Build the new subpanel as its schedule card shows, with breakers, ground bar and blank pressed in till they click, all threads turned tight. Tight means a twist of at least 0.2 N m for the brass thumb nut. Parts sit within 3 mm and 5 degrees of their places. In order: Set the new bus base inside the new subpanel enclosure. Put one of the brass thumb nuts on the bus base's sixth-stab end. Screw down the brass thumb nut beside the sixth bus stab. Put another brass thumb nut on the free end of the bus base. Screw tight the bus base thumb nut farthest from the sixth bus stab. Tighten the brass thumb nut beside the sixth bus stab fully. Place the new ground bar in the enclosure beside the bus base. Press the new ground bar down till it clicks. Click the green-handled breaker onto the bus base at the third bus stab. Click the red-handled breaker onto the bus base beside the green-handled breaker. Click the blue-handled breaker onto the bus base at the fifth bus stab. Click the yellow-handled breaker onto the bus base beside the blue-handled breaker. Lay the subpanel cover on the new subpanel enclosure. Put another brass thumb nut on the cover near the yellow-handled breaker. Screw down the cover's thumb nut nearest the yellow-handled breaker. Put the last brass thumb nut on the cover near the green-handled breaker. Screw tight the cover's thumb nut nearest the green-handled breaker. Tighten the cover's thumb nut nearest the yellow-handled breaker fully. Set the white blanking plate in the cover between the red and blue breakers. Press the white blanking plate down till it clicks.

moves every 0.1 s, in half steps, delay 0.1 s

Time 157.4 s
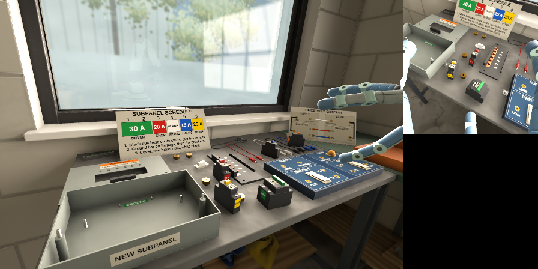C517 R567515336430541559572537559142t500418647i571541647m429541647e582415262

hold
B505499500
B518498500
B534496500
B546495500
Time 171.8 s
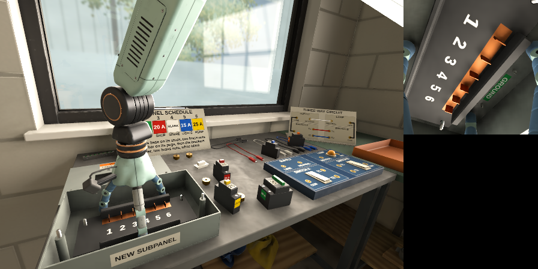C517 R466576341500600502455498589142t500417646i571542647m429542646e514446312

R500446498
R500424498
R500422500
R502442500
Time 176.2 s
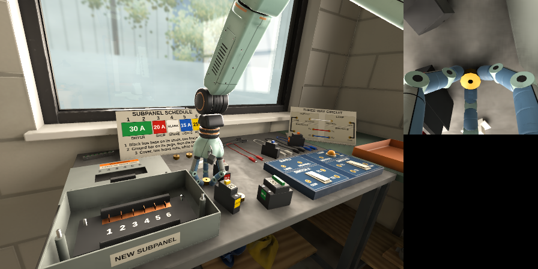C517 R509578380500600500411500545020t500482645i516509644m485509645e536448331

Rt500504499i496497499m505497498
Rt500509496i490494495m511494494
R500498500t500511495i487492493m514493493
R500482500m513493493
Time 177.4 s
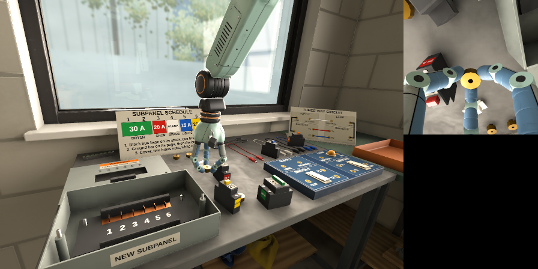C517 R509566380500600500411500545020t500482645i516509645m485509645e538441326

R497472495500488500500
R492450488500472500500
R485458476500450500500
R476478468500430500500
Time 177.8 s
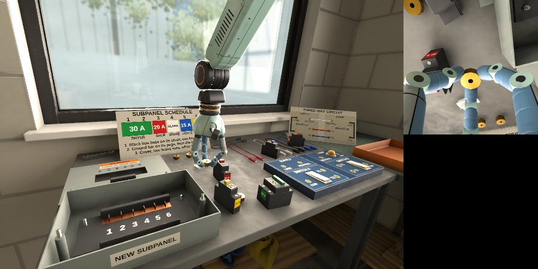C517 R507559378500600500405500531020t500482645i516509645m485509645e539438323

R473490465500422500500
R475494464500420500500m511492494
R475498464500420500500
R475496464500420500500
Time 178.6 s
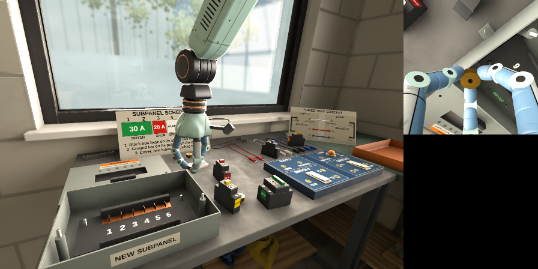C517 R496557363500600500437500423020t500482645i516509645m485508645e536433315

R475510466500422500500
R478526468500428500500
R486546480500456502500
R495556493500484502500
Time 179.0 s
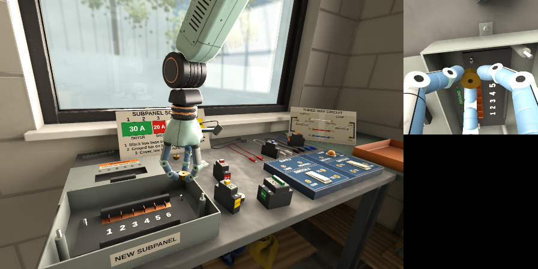C517 R491560356500600501486501401020t500482645i516509645m485508645e533433313

R500538500
R500512500500500500500
R500500500
hold
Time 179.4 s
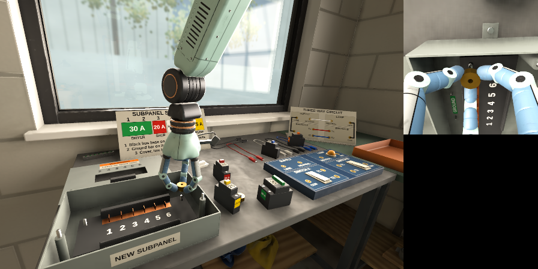C517 R491567355499600500490500401020t500482645i516509645m485508645e530437315

R500502500
R500514500
R500528500
R500532500
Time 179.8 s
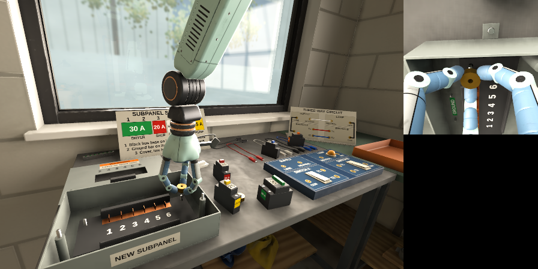C517 R491569355499600500489500401020t500482646i516509645m485508645e530437316

R500526500
R500514500
R500504500
hold
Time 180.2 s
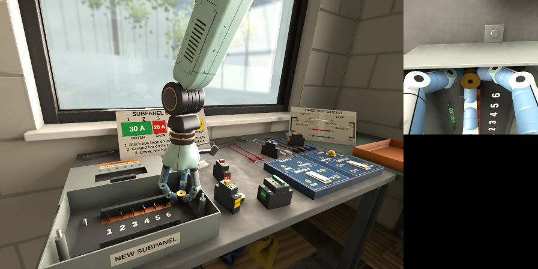C517 R491574355499600500489500401019t500482645i515509645m485508645e528440318

hold
R500500500500500498500t500505498i494496497m506497497
Rt500499500i499500500m501500500
Rt500498500i502501500m498501500
Rt500498500
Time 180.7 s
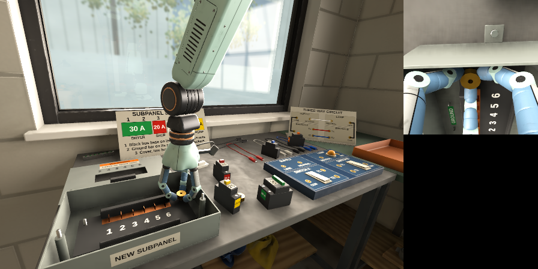C517 R491574355500600501489501401021t500481646i516509645m484509645e527440318

hold
R500502500
R500494500
R500480500
R500470500t500510501i493496502m498502501
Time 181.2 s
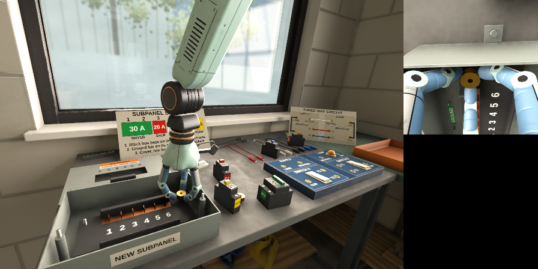C517 R491573355500600501489501401024t500479646i517510645m483510645e528440318

R500466500
R500474500500490500500t500502501i499499501m500500501
R500488500500474498500t500505497i492495495m513492496
R500498500501464494500t500502500i497498500m503498501
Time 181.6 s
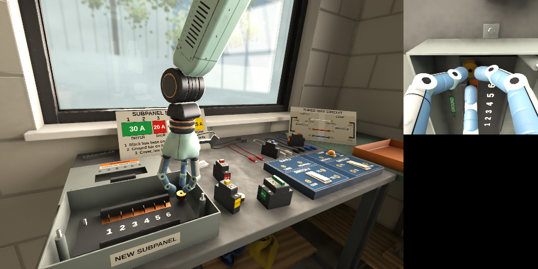C517 R491567355500600501495501400017t500486647i513507647m482511646e530437315

R498500500501460494500t500501500i499499500m502499500
R498500500501460494500t500507497i493496496m505497497
R500500502501460494500t500500501i500500501m503498501
R500500502501460494500t500499501
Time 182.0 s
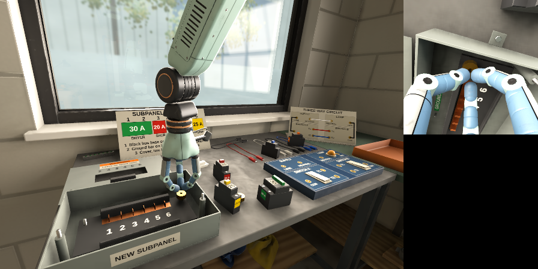C517 R491567355504600502525501403003t500492645i507504644m489506644e529437315

R500500500499460496500m500500502
R500506500499470496500
R500516500500486498500
R498526500
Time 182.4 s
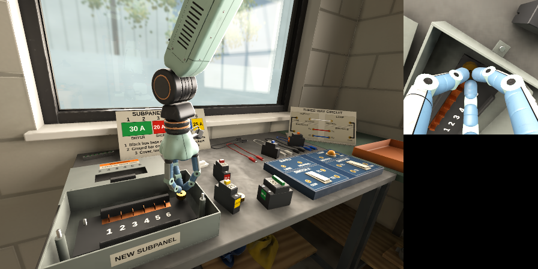C517 R491567355507600504548500412006t500489646i509505647m490506647e528437315

R500532500
R500528500502528500500
R502528500504574501500
R502528500505604503500t500499501m500499502
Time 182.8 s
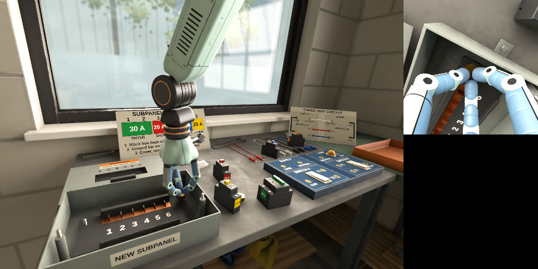C517 R491570355506600504535502406006t500489646i510505646m491506645e526439316

R500528500507616504500
R500528500507620504500
R500528500507618504500t500499501m498501503
R502528502507618504500i499501502m497501503
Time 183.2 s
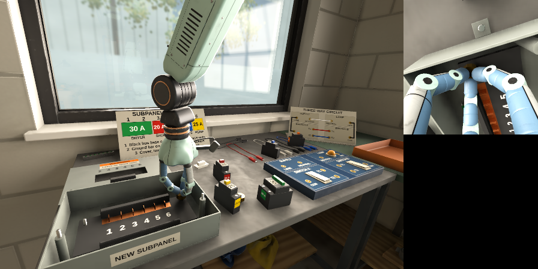C517 R491570355506600504452507412005t500489646i510504645m493504645e526439316

R502528502505618503500t500500501i499502502m496502503
R502528502507620504500
R502528502507618504500m495503503
R502528500507618504500i499503502
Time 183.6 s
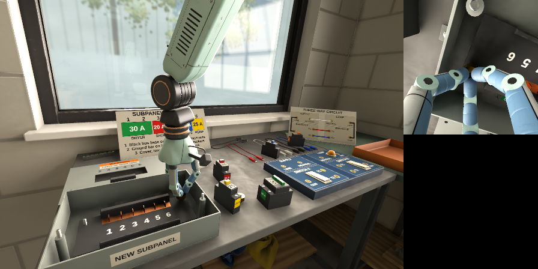C517 R491570355506600504402507481004t500489647i510504645m492504646e526439316

R502528502507618504500i500503503m495504504
R502528502507618504500
R502528502507618504500i501503503m495504503
R502528502507618504500m495505503
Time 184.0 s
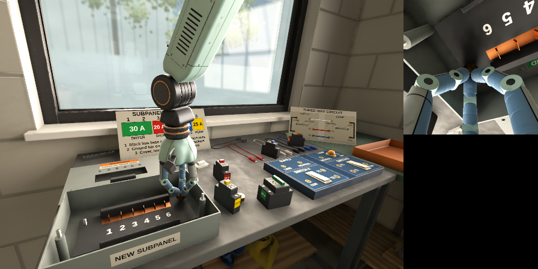C517 R491570355506600504422502563004t500489647i508505646m491504647e526439316

R502530502507620504500
R503530503507618504500i502503503
R503530503508618502500t500499501i503503503m495505502
R504530501508618502500
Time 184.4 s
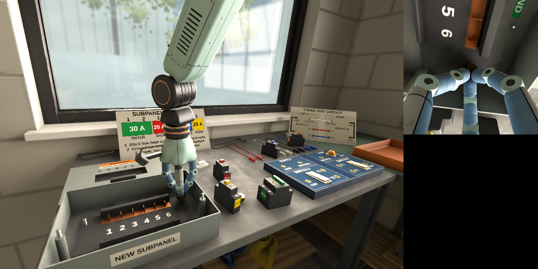C517 R490570355506600504499496600004t500490646i508506646m491505647e527439316

R504530501508618502500t500498501i504502503m496505502
R504528501508618502500
R504528501508618502500t500497502i505501503
R504528501508616502500
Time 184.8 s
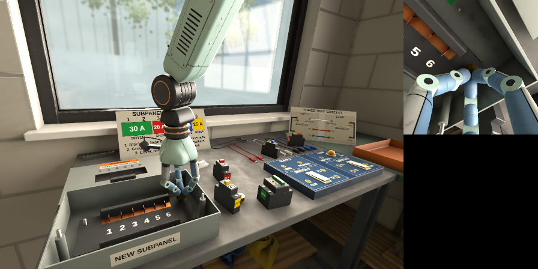C517 R490570355506600504576493564004t500491646i508506646m490506647e526439316

R504528501508618502500t500496503i505501503
R504528501508618502500i505502503
R504528501508618502500t500495503
R504528501504592501500t500494503i506501502m495502503
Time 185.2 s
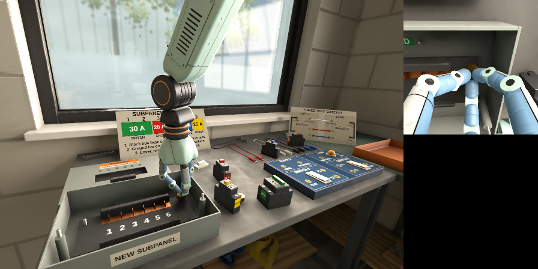C517 R490570355506600504598495483004t500492646i508506647m491507646e526439316

R504528501502546500500t500493503
hold
Rt500492503m495501503
Rm495501504
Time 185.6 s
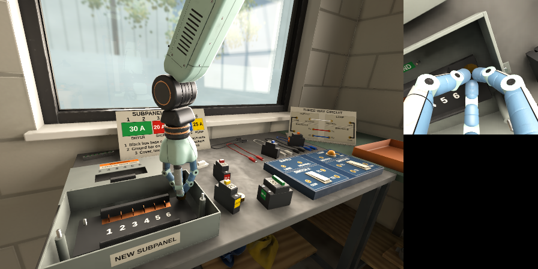C517 R491570355506600504589497454005t500491646i509505647m491507646e527439316

R502520500t500490504i508503502m492502504
R502504500t500489504
R502496500498476498500t500489504m491503504
R502496500495428497500t500494502i507504502
R502498500493396496500t500504498m496502501
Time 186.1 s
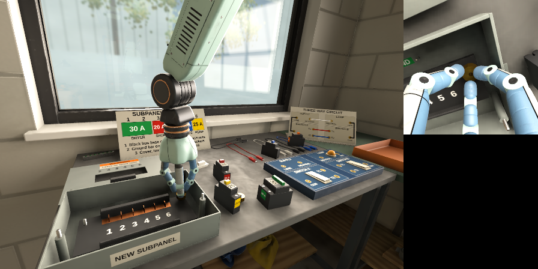C517 R491569355507600504594495467018t500480649i513506647m485508649e527439315

R500498500493386496500t500506497m503499498
R500500500493384496500t500505498i498500499m505498497
R500500500491382496500t500503499i495498498
R500500500491384496500i495498498m503499499
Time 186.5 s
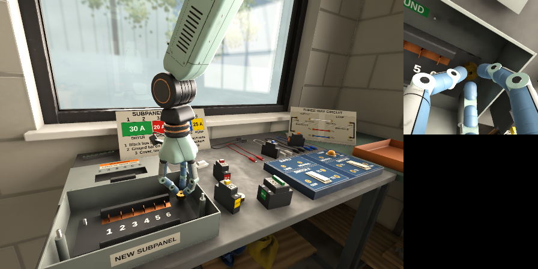C517 R491569355507600504586492550015t500486647i516509648m487507647e527438315

R500502500493384496500
R500502500493384496500
R500500500491384496500
R500500500491382496500
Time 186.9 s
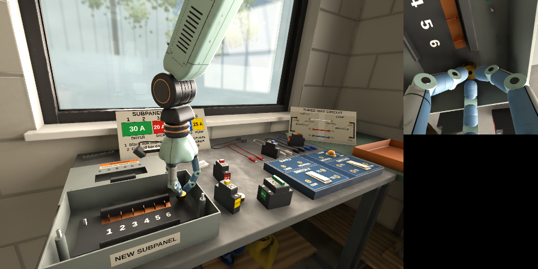C517 R491569355507600504517495598010t500487646i512507647m489506647e527438315

R500502500493384496500i499500500
R500502498493384496500
R500500498491384496500
R500500500491384496500
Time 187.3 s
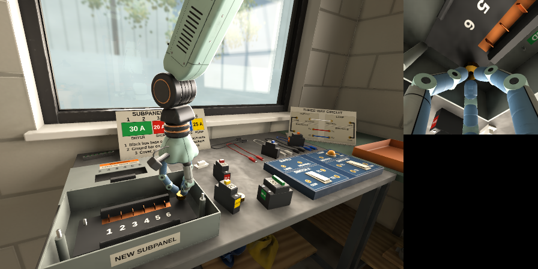C517 R491569355507600504435501576010t500487646i512507647m489506647e527438315

R500500502493382496500
R500500500493384496500t500502499i497498498m503498498
R500500500493384496500t500508496i490494494m510494494
R500502500493382496500t500503499i496497498m504497498
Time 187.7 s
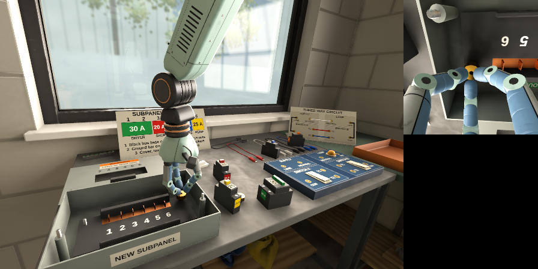C517 R491569355507600504400507499006t500488646i510506646m491505646e527438315

R500502500493384494500t500507497i491495495m509495495
R500500500491384494500t500507497i491495495m509495495
R500500500491384496500t500501500i499500500m502500500
R500500500493384496500t500498501i502502501m498502501
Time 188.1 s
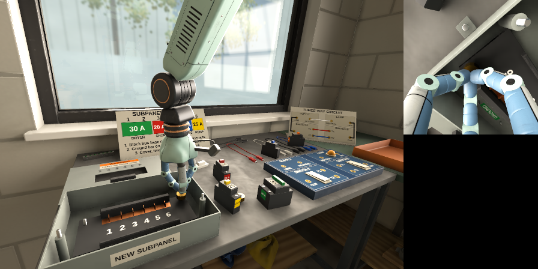C517 R491569355507600503438507422000t500492645i506503644m494503644e527439315

R500500498493384496500t500497502i503502503m497502503
R500502498493384496500m497502502
R500506500491384496500
R500514502493408496500
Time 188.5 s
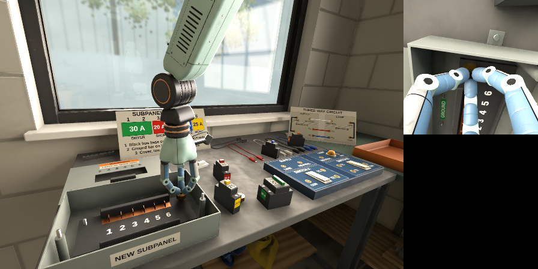C517 R491569355507600504520502402006t500489647i509505647m491505647e527438315

R500524500498456500500
R502528500502514500500
R502528500504572501500
R502526502505606503500
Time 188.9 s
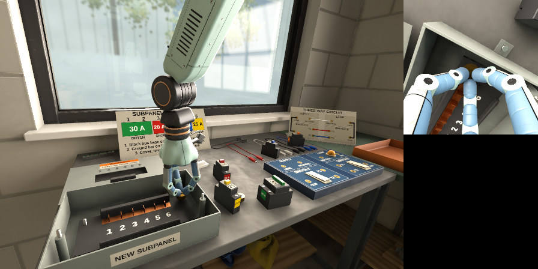C517 R491570355506600504536502407005t500489647i509505646m491504645e526439316

R502526502507618504500m499503503
R502526500508620502500
R502526502508618502500
R502526502509620504500t500501499m497504503
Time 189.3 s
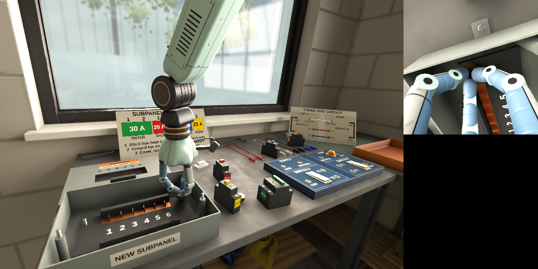C517 R491570355507600503453506412005t500488647i510504645m492503645e526439316

R502526502509620504500t500502499m497505504
R502526502508620502500i500502503
R503526503508620502500i500503503m497506504
R504526501508618502500m496507504
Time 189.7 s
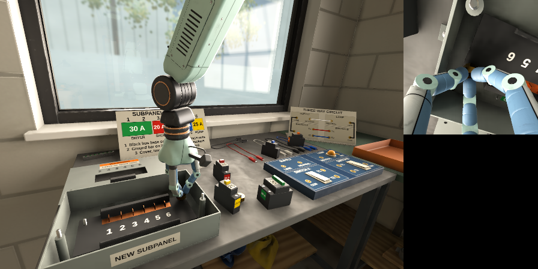C517 R490570355506600504402507480005t500487647i510504645m492503645e526439316

R504528501508620502500t500503498i500504503
R504528501508618502500t500504498i501504504m496508504
R504528501508620502500
R504526501506618501500m496509504
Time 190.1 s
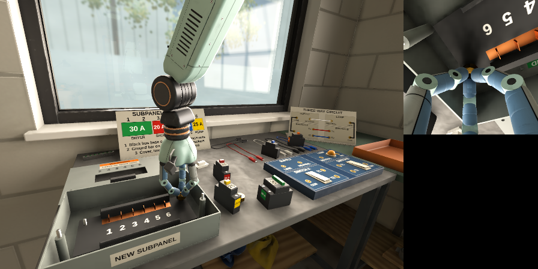C517 R490570355506600505422502563004t500488647i508504645m491504646e526439316

R503526503505618503500i503505504
R502526502507618504500i504506505
R502526502508620502500t500504499i506507505m494508505
R503526503508618502500m494508505
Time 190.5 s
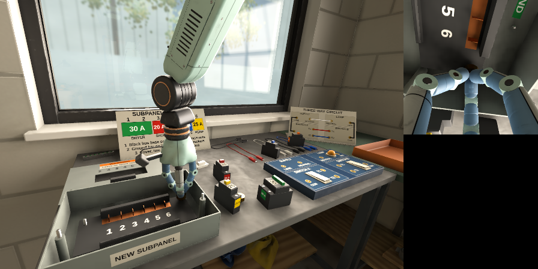C517 R490570355506600504498496600003t500489646i506503645m492505646e526439316

R503526503507618504500i507507505m493507504
R503528503507620504500i508507505m493507504
R503528503507620504500i509508505m492507504
R504528501508620502500m492506505
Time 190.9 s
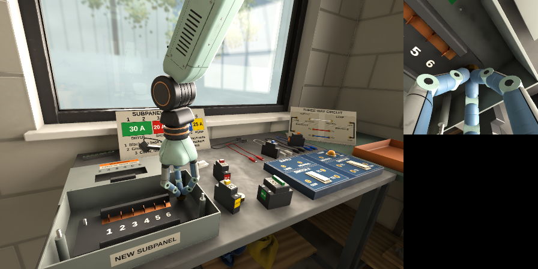C517 R490570355506600504576493565003t500490646i506504646m492507646e526439316

R504528501508620502500i510508505
R506528501507618504500m491505505
R506528501507618504500t500501499i511508505m490504505
R506528501504592501500m489504505
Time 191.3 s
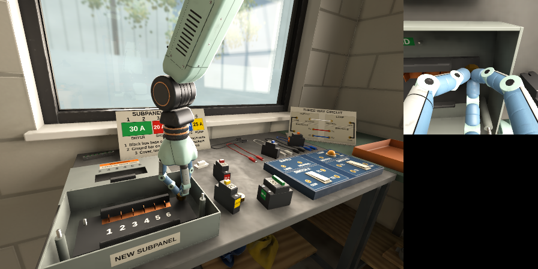C517 R490570355506600504598495483003t500490646i508505646m493508645e526439316

R504526501502546500500m488503506
Rt500501500i511508506
Ri511508506m487502507
Ri512508506m486502507
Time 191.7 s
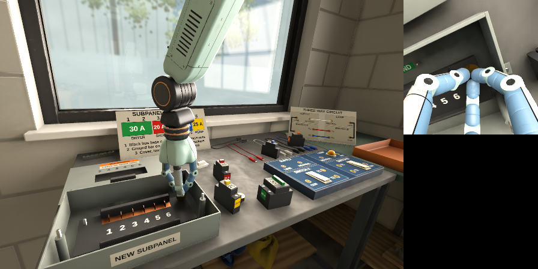C517 R490570355506600504589497454004t500490646i508505646m493508645e526439316

R504518499t500498500i514510506m483503507
R504504499i515510506m482503507
R504496499498476498500t500498500m481503507
R504496499495428495500i513508503
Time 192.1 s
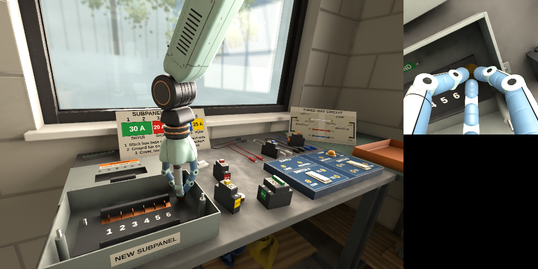C517 R490569355506600504590496456010t500488646i512508649m489506648e527439316

R504498501493396496500t500499500i511506502m495502501
R502500502491386496500i508504501m509498496
R502502502491384496500i504502500m512497495
R500502500491384496500i495496497
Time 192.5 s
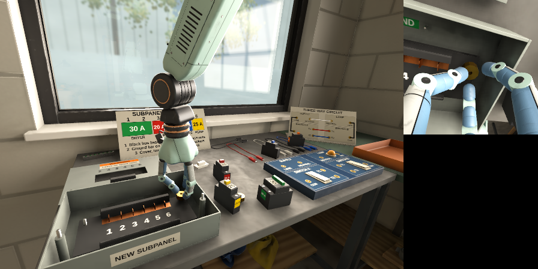C517 R491569355507600504595492531023t500487646i522514651m482508650e527439315

R500500498491384496500i491494496
R500500500493384496500i491494497
R500500500493384496500
R500502500491384496500
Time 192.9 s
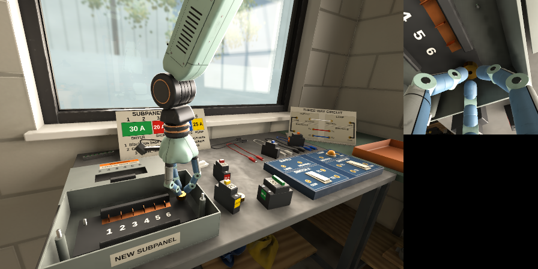C517 R491569355507600504537493593012t500487646i513508647m488506647e527439315

R500502500491384496500
R500502500491386496500m500501500
R500500500491384496500
R500500500493384496500
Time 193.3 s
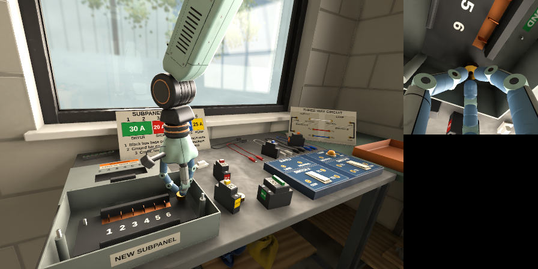C517 R491569355507600504453500588010t500487646i512507647m489506647e527439315

R500500500493382496500
R500500500491384496500
R500500500491386496500t500502499i496498498m504498498
R500502500493384496500t500507496i490494494m510494494
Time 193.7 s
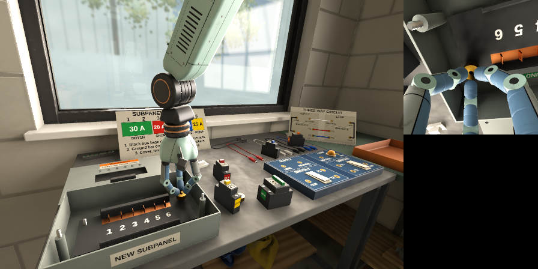C517 R491569355507600504402506520010t500487646i512507647m489506647e527439315

R500502500493384496500t500503499i496497498m505497498
R500500500491382496500t500507497i491495495m509495495
R500500500491384496500t500507497i491495495m509495495
R500500500493386496500
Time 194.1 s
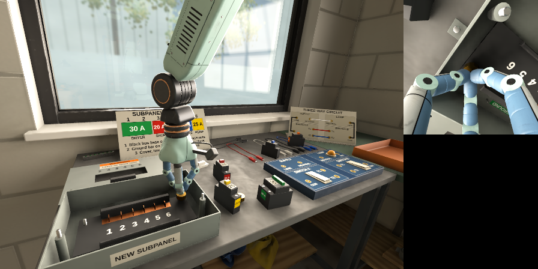C517 R491569355507600503422507438000t500492644i507503644m494503644e527439316

R500500498493384496500t500497501i502502501m498501501
R500500498493384496500t500499501i500501501m500500501
R500502500493384496500m501500500
R500506500493384496500t500503499i496498498m504498498
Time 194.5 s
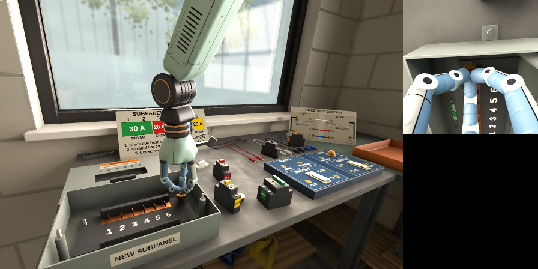C517 R491569355507600504498504400002t500490645i508504645m493504645e527439315

R500514500495410497500t500499501i502501501m497502501
R500524500497458497500
R500526500500514500500
R502526498503572503500t500496502i502501501m497501502
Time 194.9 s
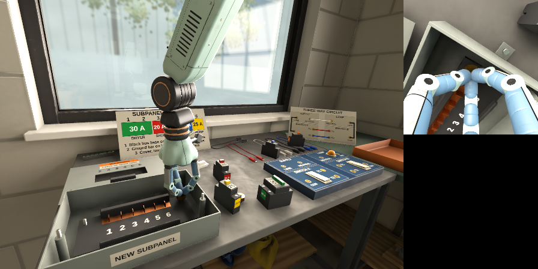C517 R491570356507600504546501411001t500492645i508505645m493505644e526439316

R502526498505606503500t500499501i497499499m500499500
R500526498506618501500t500504498i491495495m507495496
R500524498506618501500t500510495i484492491m513491492
R500524498507618504500t500513493i481490488m516490489
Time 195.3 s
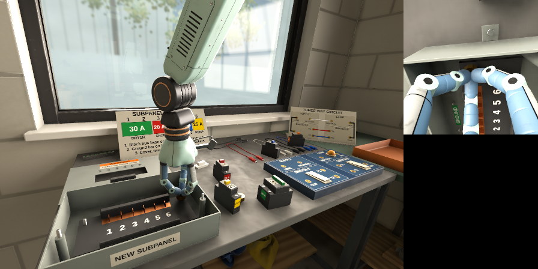C517 R491571355507600504473506404000t500492644i509504644m495504643e526440316

R500524500507620504500
R498522500507620504500
R498522502507622504500
R500522502507620504500
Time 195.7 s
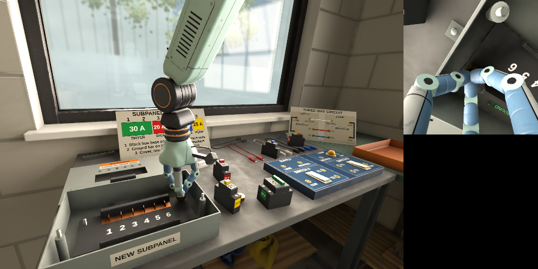C517 R491571355507600504409508460000t500493644i507502643m496503643e526440316

R500522502507618506500
R500522502507618506500
R500522502507620504500
R500522502507620504500
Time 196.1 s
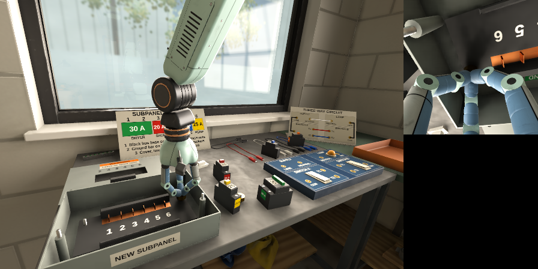C517 R491571355507600504411504545000t500493643i507503643m496503643e526440316

R500522502509618504500
R501522504509620504500
R501522504509620504500
R501522504507620504500
